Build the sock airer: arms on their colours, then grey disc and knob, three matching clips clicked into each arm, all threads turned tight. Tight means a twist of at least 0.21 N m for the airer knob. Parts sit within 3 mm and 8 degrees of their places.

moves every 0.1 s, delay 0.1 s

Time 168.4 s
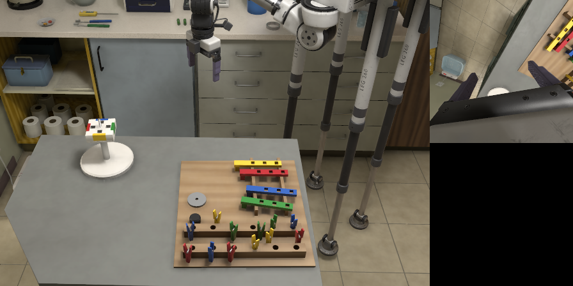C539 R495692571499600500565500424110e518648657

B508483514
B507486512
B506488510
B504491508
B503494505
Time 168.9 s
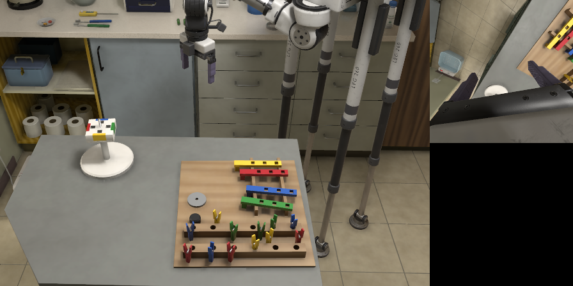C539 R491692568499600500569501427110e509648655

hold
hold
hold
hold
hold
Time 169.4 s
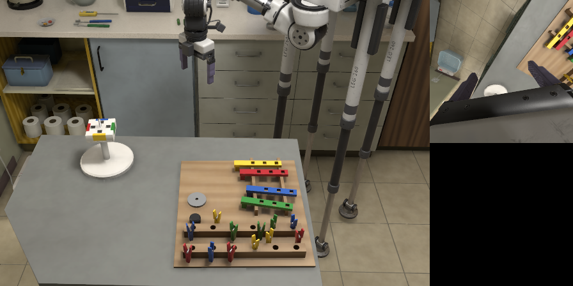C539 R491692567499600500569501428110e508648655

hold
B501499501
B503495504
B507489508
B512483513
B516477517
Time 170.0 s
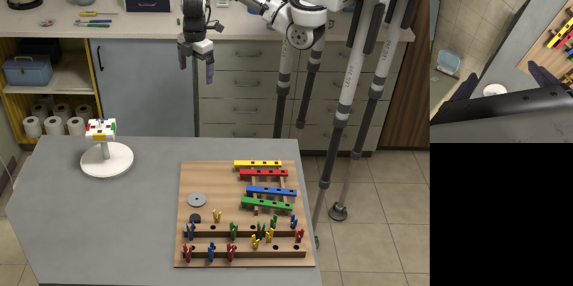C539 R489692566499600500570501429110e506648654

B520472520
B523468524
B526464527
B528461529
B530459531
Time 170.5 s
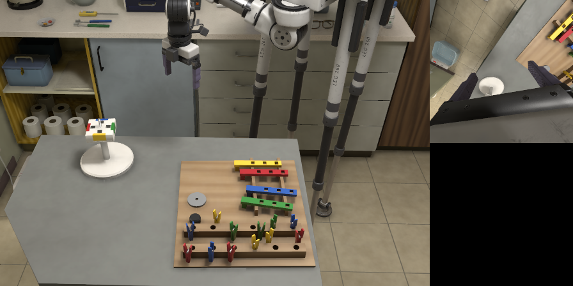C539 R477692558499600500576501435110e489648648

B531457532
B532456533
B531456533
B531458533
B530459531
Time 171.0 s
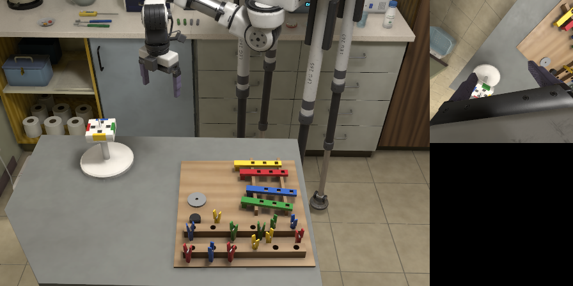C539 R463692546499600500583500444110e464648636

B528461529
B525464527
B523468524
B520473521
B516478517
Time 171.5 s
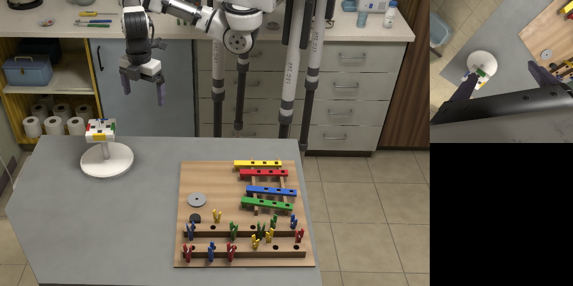C539 R452692534499600500588500452110e443648624

B512483513
B508488508
B503494504
hold
hold
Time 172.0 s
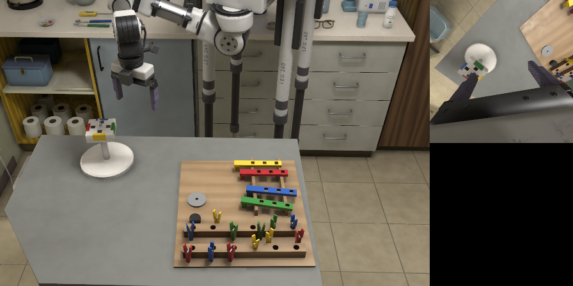C539 R448692529499600500589500455110e435648618

hold
hold
R508503498
R519506496500501500500
R533510493500505500500
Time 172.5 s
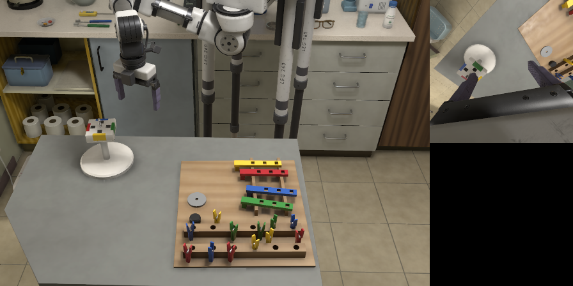C539 R450693529499600499589500455110e435648618

R542513491500510500460
R548515491500514500460
R550516490500517500460e498502472
R551516490500519500500e498504467
R551517489500519499460e498508462
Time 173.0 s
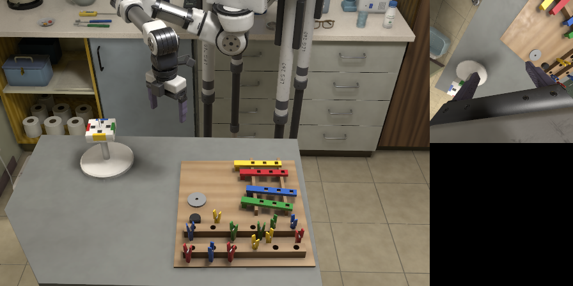C539 R473700525499600500578501437092e435646608

R551516490500519499460e501507459
R551516490500519499460e505502458
R550516490500520500473e507504455
R550516490500520500500e509508452
R551517490500519500500e513504452
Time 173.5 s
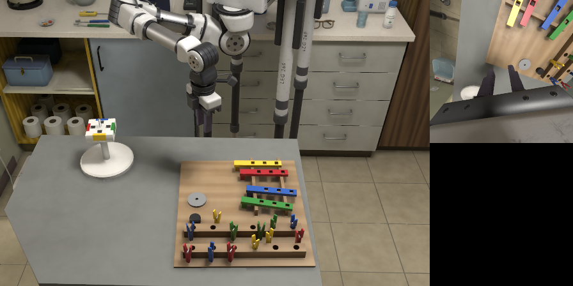C539 R499708519499600500552501415029e436648587

R550518490500519500500
R549520490500519500500
R548523490500520499500
R544528491499520499500
R539533492499519500500
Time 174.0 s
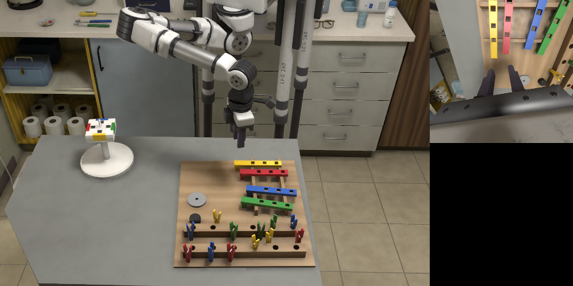C539 R524719514500600501520501402029e446648562

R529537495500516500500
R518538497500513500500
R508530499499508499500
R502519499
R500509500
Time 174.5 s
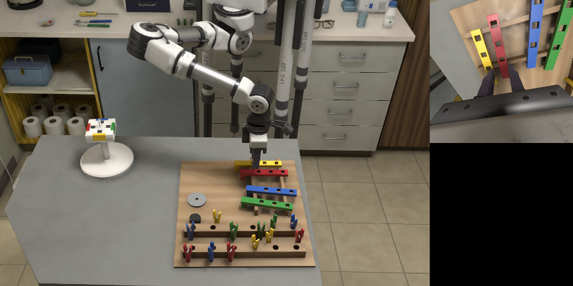C539 R535736512500600500498500400029e455652547

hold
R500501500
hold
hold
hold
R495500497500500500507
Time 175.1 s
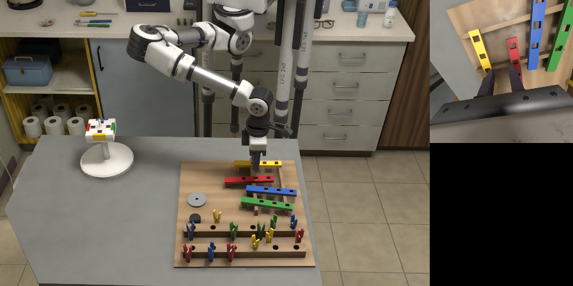C539 R535738512500600500498500400029e455654547

R490500493
R484501489500499500500
R481501486
R482501487500499500500
R486500490
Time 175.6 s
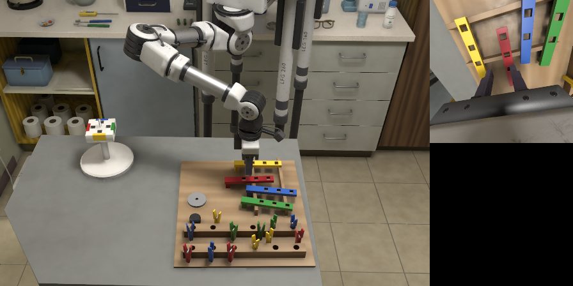C539 R528738507500600500499500400036e453655550

R492500495
R496500498
hold
hold
hold
R497502498500499500500
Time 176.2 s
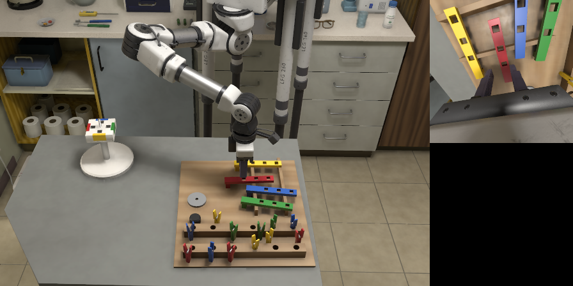C539 R525738505500600500499500400036e451655551

R494504496
R492506495500499500500
R493508495500499500500
R495512497
R498515499
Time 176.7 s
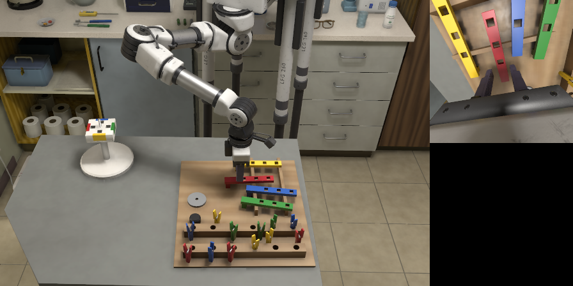C539 R522741503500600500501500400036e450657552

R500513500
R500509500500500500478
R500506500
R500504500
hold
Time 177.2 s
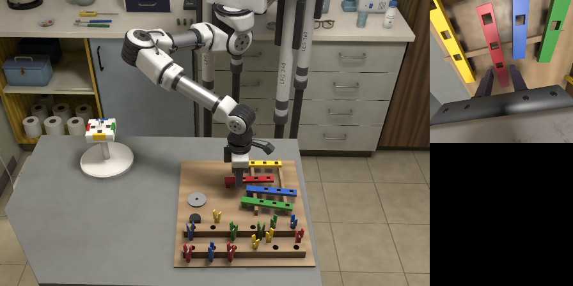C539 R522746503500600500501500400036e450660551

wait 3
R500500500500500500492
hold
hold
R500494500
R500488500
R500482500
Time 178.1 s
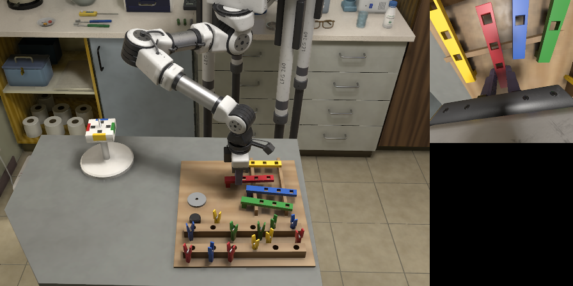C539 R522745503500600500501500400020e450660551

R500479500
R500480500
R500485500500503500500
R500492500500516500500
R500497500500532501500
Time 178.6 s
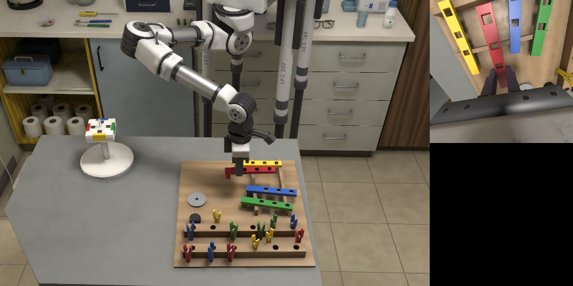C539 R522736503500600500498500400020e450655553

R500500500500542501500
R500500500500546500500
R500500500500547500500
R500500500500547500500e498505500
R500500500500547500500e496510500
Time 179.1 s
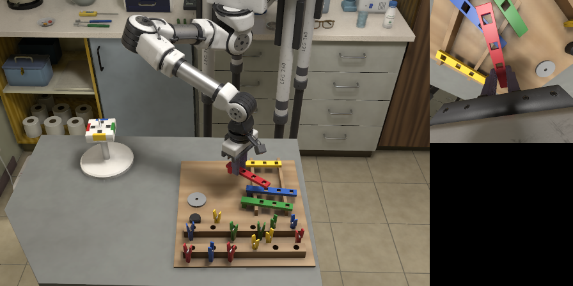C539 R522736503500600500430500429020e451650553

R500500500500547500500
R500500500500546501500
R500500500500541501500
R500500500500526500500
hold
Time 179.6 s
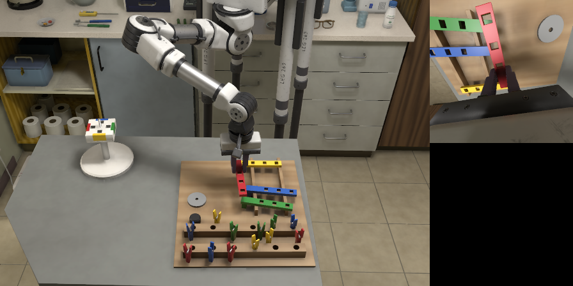C539 R522736503500600500400500498020e452650553

hold
R500500500500500500500
hold
R498499500
R492496502
R483493504500501500500e486508515
R469488508500505500500e477511528
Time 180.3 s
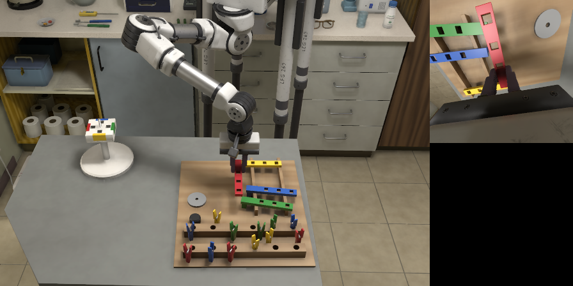C539 R521735504500600500400500502020e451649554

R458485510500510500500e475504538
R451482512500515500500
R448480513500518500500
R447480514501520500500e480504549
R446480513501520500500e482509547
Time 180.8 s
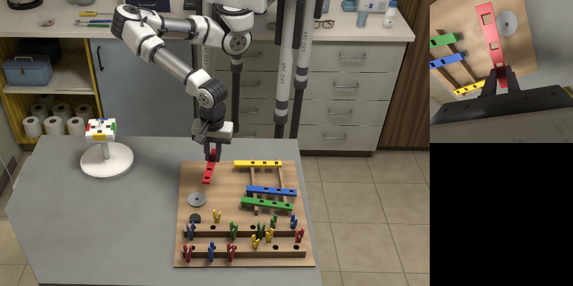C539 R500727509500600499402500521020e440649574

R446481513501520500500e488503544
R446480513500521501500
R446480513500521501500
R446480513500520500500
R446480513500520500500
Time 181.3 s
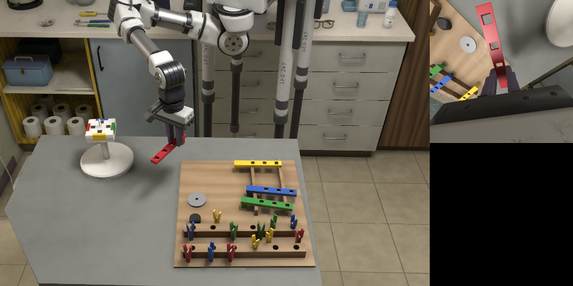C539 R472717516500600500416500555020e434649597

R447480513500520500500e499503529
R447481513501520501500e497510524
R446481513501520500500e499506521
R446481513500521501500e502498518
R446480513500521501500
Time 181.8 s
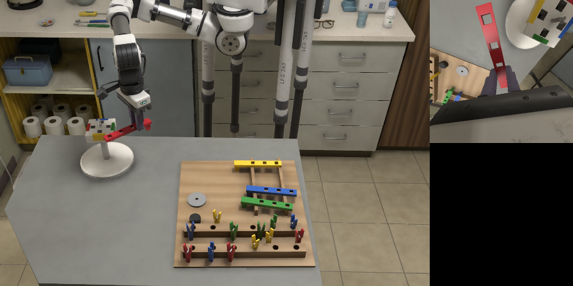C539 R445707522501600500441500581020e434650612

R447480513500520501500
R446481513500520500500
R446484514500520500500
R446489514501520500500
R454502511501517501500
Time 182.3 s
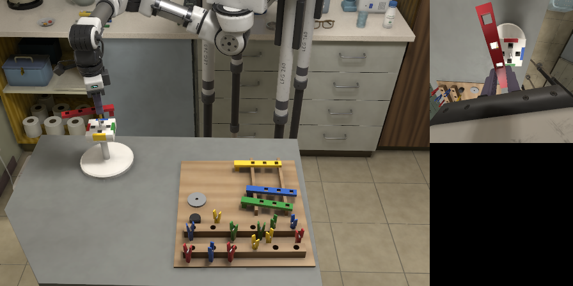C539 R417697529501600500474501596020e435647617

R465514508500513501500
R481519504500507501500
R493516502
R500510500
hold
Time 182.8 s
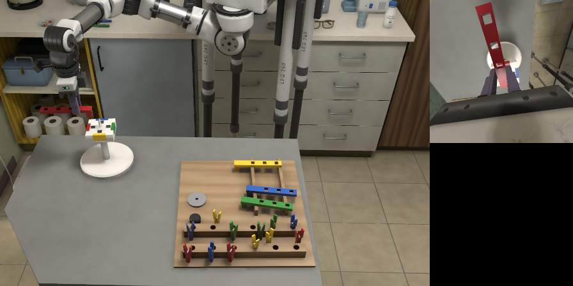C539 R402702533500600500493500600020e434650617

hold
hold
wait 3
R500514501500501500500
R500525502
R500525501500501500500
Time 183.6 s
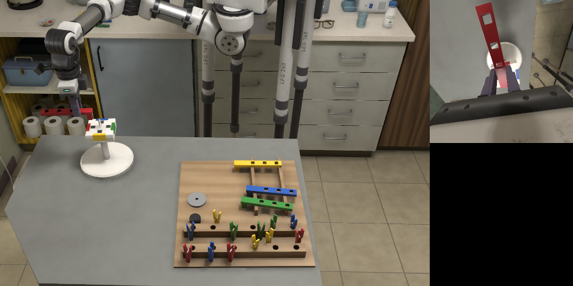C539 R402704533500600500493500600020e434651617

R500515500
R501509500
R500507500
hold
hold
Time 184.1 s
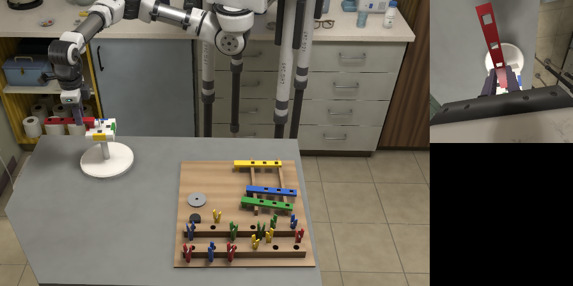C539 R402711534500600500494500600020e433655618

R500503501
R499500502
R499501502
R499502501
hold
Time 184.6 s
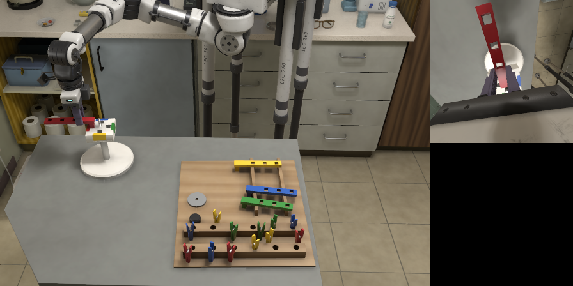C539 R402712534500600500494500600020e433655618

R499502500
hold
hold
R499507500
R500513500
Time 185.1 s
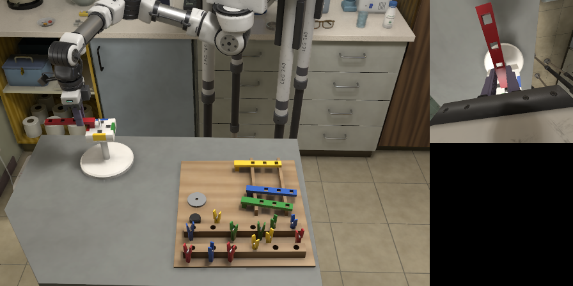C539 R402712534500600500494500600020e433655618

R500514499
R500509500
hold
hold
hold
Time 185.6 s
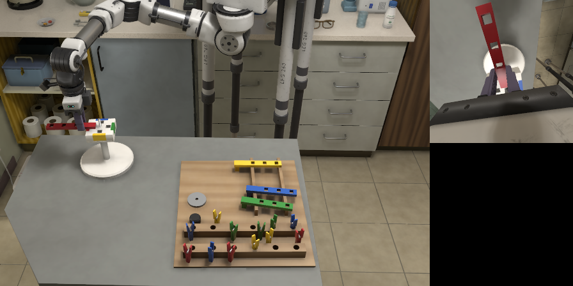C539 R402717534500600500494500600020e432657619

R500501500500500500516
hold
hold
hold
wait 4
R500491499
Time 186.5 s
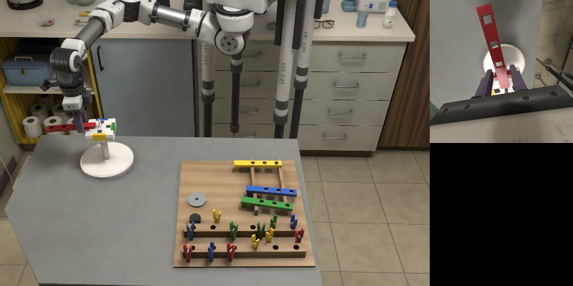C539 R402717534500600500494500600036e432657619

R502481499
R513471496500501500500
R526469492
R541476487500502500500
R551487485
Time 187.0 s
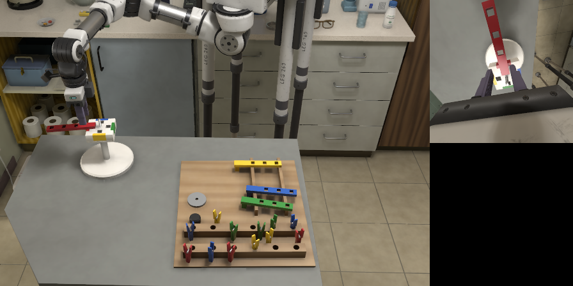C539 R407707532500600500495500600036e434651618

R556498483500502500500
R557505483500502500500e500496489
R557509482500502500500e495509485
R556510483500502499500e493515482
R556510483500502499500e496509477
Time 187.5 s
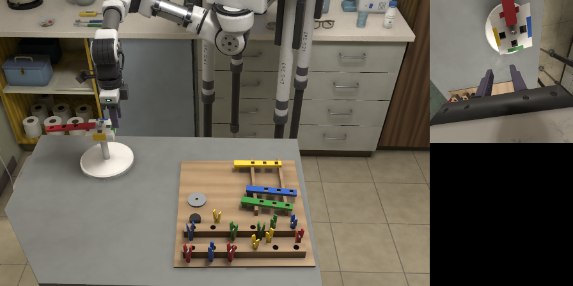C539 R435706524499600500499500600036e435648614

R556510483500502500500e499501473
R557510483500502500500e501497470
R557510483
R557510483500502499500
R556509483500502500500
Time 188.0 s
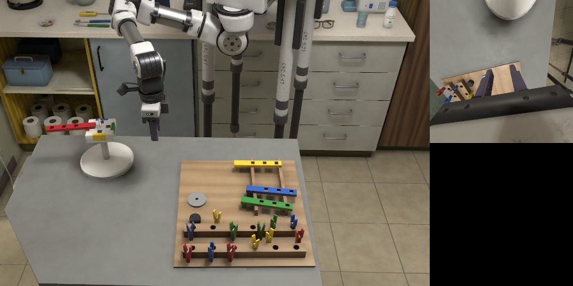C539 R464711515499600500502500600036e434649600

R556510482500502500500
R557510483500502500500
R557510483500502499500
R556510483500502500500
R556510483500502500500e520502452
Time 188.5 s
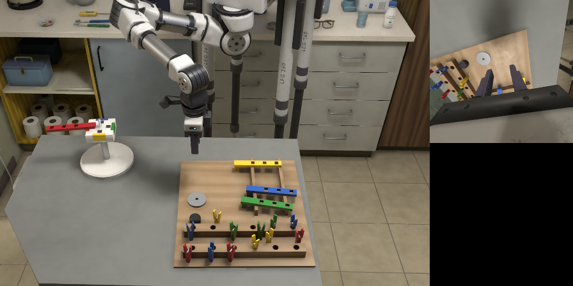C539 R493717506500600500506500600036e439647578

R557510483500502500500e524504451
R557511483500502499500
R556512483499502500500
R554516484499502500500
R551521485500502500500
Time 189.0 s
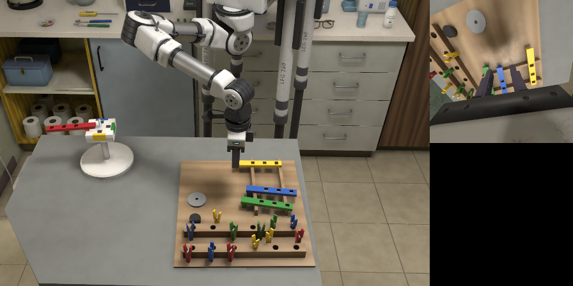C539 R522722498500600500509500600036e453648553

R540528488
R526532492500501500500
R512527496
R504518499
R500509500
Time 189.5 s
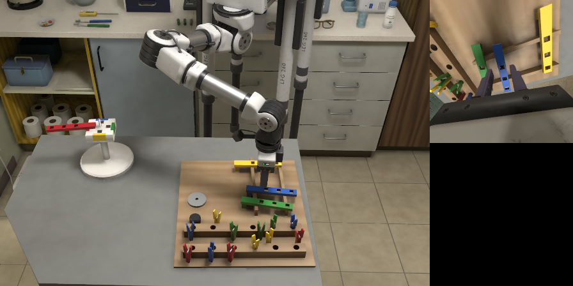C539 R540735492499600501512499599036e466654537

R499504500
hold
hold
hold
R499507500
R498514500
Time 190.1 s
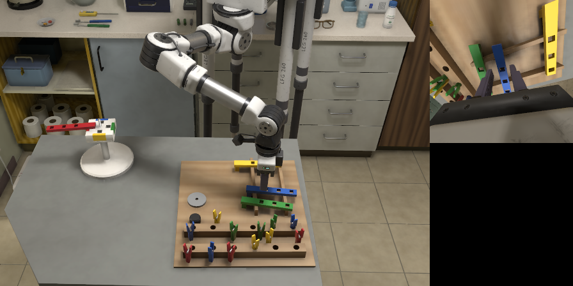C539 R539738492500600500512500599036e466655537

R499516501500501500500
R500512500
R500509500
R500507500500500500479
R500505500
